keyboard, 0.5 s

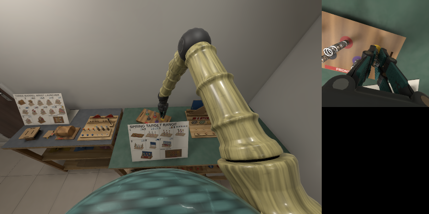R 19 773 655, 0 100 0, 92 0 -39, 10. Base. Camera 1665, 0 71 70, 100 0 0

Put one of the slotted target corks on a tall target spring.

> f1 z24
